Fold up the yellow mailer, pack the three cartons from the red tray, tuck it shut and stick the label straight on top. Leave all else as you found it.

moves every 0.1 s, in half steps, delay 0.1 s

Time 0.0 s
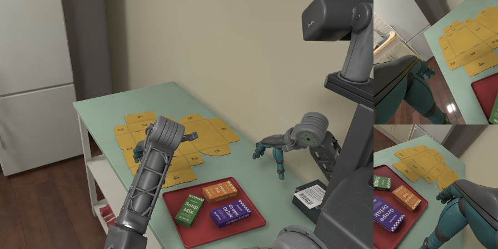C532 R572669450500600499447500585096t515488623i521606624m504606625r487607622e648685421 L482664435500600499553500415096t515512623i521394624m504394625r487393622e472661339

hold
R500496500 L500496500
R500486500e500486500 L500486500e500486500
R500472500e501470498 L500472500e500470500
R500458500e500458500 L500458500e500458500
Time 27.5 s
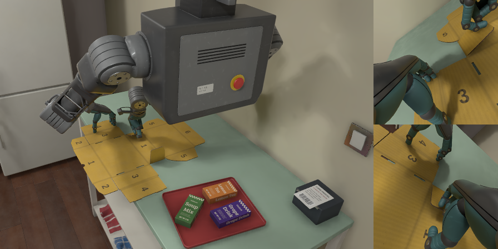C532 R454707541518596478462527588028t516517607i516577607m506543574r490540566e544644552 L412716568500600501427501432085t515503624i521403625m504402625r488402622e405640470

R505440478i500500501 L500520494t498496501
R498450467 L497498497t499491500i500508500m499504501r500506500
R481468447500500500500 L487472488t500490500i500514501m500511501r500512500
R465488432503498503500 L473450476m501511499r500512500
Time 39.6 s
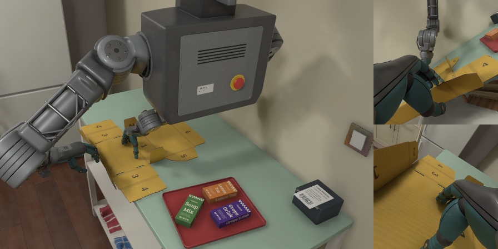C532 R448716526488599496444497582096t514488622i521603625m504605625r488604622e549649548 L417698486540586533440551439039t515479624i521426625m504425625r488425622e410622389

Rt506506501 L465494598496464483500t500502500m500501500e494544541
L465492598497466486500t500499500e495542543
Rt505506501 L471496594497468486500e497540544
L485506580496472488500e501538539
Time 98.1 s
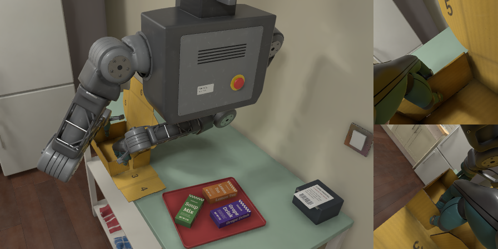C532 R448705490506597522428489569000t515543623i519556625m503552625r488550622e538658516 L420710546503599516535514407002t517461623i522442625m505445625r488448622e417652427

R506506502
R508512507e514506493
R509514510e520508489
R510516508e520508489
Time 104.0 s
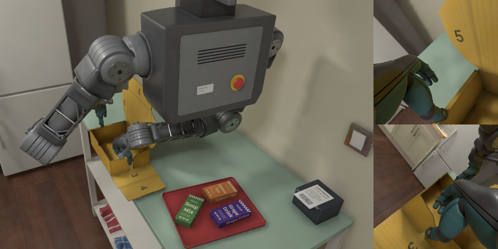C532 R449696488498597524427482566049t515515624i521579625m504579625r488576622e546661509 L415697553506599509512508401060t515491624i521416626m504415625r488415621e404644435

R508490443510484528500e543510468
R507494440510484530500e542508470
R508496438509484532500e537504478
R508496438509484532500
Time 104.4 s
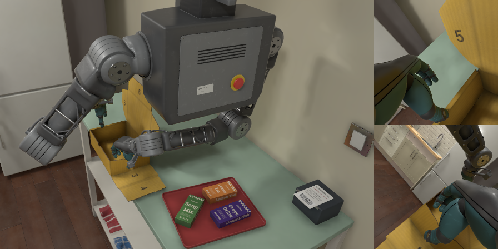C532 R449694478478593529426465557050t515514624i521579625m504580625r488580622e554663502 L415697553506599509512508401060t515491624i521416626m504415625r488415621e404644435

R510500437510482530500
R514510432508484529500
R522526429505488524500
R531546428503492514500
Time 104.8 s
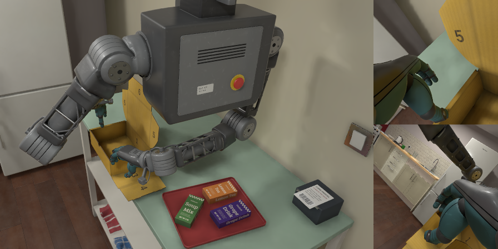C532 R451695463454583531430445545050t515514624i521579625m504580625r488580622e556663501 L415697553505599509512508401060t515491624i521416626m504415625r488415621e404644435

R536554437502496505500e515500457
R534548449e523498449
R525534465e522496457
R513516484
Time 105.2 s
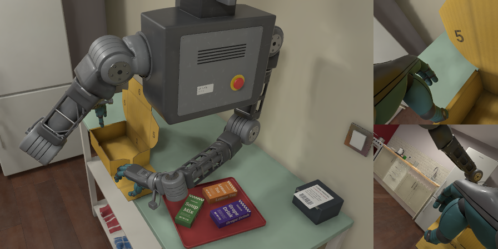C532 R456703453451582531431442544050t515514624i521579625m504580625r488580622e560663492 L415697553506599509512508401060t515491624i521416626m504415625r488415621e404644435

hold
hold
hold
hold
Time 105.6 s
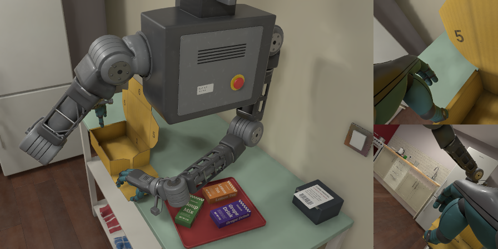C532 R457705452451582531431442544050t515514624i521579625m504580625r488580622e560663491 L415697553505599509512508401060t515491624i521416626m504415625r488415621e404644435

R505502498
R508502497
hold
hold
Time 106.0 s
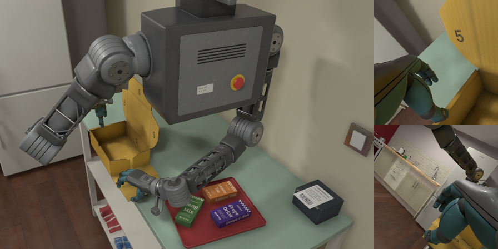C532 R457705451451582531431442544050t515514624i521579625m504580625r488580622e561663491 L415697553505599509512508401060t515491624i521416626m504415625r488415621e404644435

hold
R507526505
R508548512
R504554517
R496542516e497500497
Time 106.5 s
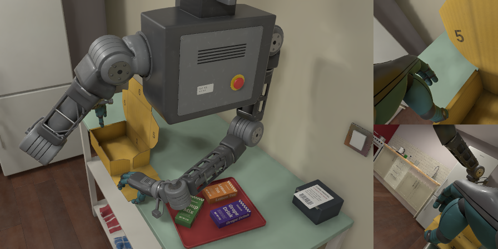C532 R458712454452582531431442544050t515514624i521579625m504580625r488580622e560663492 L415697553505599509512508401060t515491624i521416626m504415625r488415621e404644435

R490522520e506500496
R488500525e509502504
R491474527
R495452522t498499500
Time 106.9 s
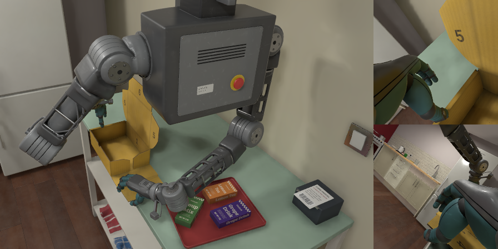C532 R455714458452582531431443544051t516514624i521579625m504580625r488580622e561663492 L415697553505599509512508401060t515490624i521416626m504415625r488415621e404644435

R495438517
R493436523t497502500
R489438528t497503500 Lt502497501
R486440533t497504500
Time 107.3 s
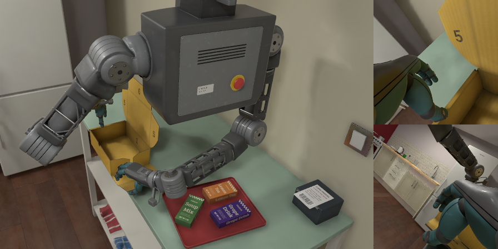C532 R453701461452582530431443544053t516511624i521579625m504580625r488580622e565663495 L415697553505599509512508401059t515489624i521416626m504415625r488415621e404644435

R485442537t497504500 Lt502497501
R482446540t497504500 Lt502498501
R479452541t498504500e492500525 Lt503501501
R478458543e489500528 Lt505507501
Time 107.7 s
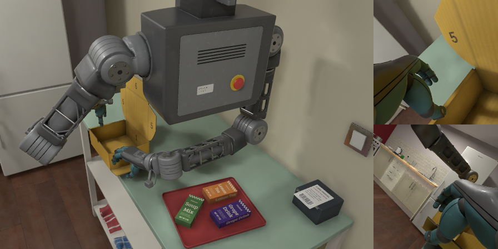C532 R449690469451582531431443544051t514514624i521579625m504580625r488580622e565664499 L415697554505599510511509401051t512481624i521416626m504415625r488415621e404644435

R475466552 Lt507510501
R471472555t500502500 Lt508514501
R470480557 Lt509518501
R470486559
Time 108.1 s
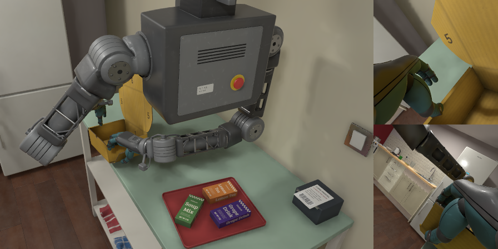C532 R444683480452582531431443544049t514516624i521579625m504580625r488580622e562664504 L415700552505599509511509401056t516486625i521416626m504415625r488415621e405645434

R467490560t501500500 Lt499503500
R464496561e482496534 Lt496498500
R468510558t501499500e480496533 Lt496496500i500502500
R469520556e482496529 Li500504500
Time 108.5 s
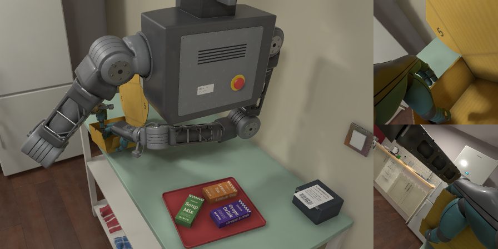C532 R436682493452582531431443544052t516513625i521579625m504580625r488580622e559663510 L416701553506599511512511401064t516492625i521412625m504415625r488415621e405645434

R472532547i500500501 Li500505500
R478538539 Li500506500
R487530523t497505500 Li500507500
R495510507t496507500 Li500508500
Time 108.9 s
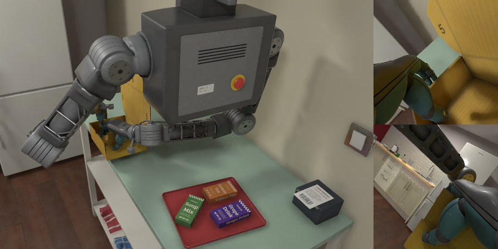C532 R432687500452582530431443544055t518510625i521579626m504580625r488580622e556663513 L416701553506599512512511401062t515491624i521412625m504415625r488415621e405645434

R507488488t495508500
R516472472t496504499i500499499r500496500 Li500508500
R528464453t498508499i500495499m500498500r500494500
R539462440501502498500e516504472 Li500508500
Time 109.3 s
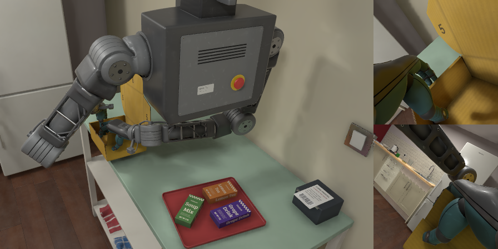C532 R435683495451582530431443544052t516512624i521578625m504580625r488577622e558663510 L416701553506599512512511401060t515491624i521416625m504415625r488415621e405645434

R555474434502508496500t499508500i500495500m500497500r500496500e521504463
R564490433502510496500t499500500i500503500m501500500r500504500
R571500432500512494500m500501500 Li501500500
R570504433500512494500t500497500 Li500496500
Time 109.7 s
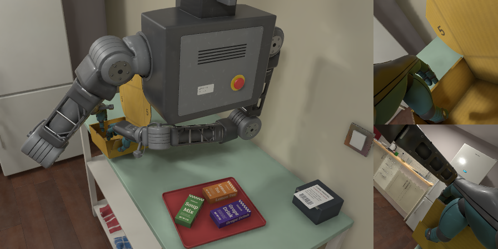C532 R445679484455583533432444547045t515517624i521576625m504578625r488576622e564664502 L416701552506599511512510401058t515491624i521421625m504415625r488415621e405645434

R570504433502512494500 Li500495500
R569504435502512494500e526494457
R570502433500514494500e524492456 Li500497500
R569506435500514494500 Li500499500
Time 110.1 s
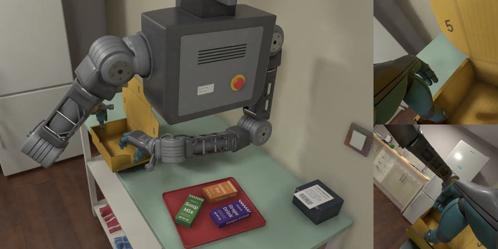C532 R462680469463585538434447554049t515515624i521579625m504579625r487579622e570663492 L416701552506599511512510401060t515491624i521417625m504415625r488415621e405645434

R563520441500512494500
R553536450502508496500
R532548470501504498500
R514550486
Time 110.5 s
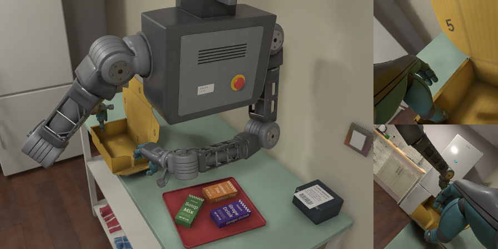C532 R473686458467585541436448557049t515515624i521579625m504579625r487579622e574661485 L416701552506599511512510401060t515491624i521416625m504415625r488415621e405645434

R503532497
R500512500
hold
hold
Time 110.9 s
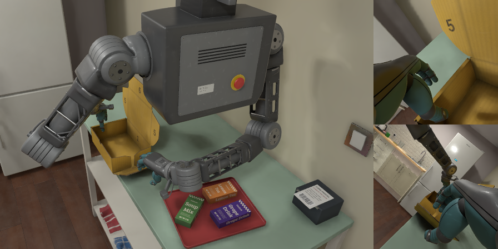C532 R474690458468585541436448557049t515515624i521579625m504579625r487579622e574661485 L416701552506599511512510401060t515491624i521416625m504415625r488415621e405645434

hold
hold
R498500499
R496500500
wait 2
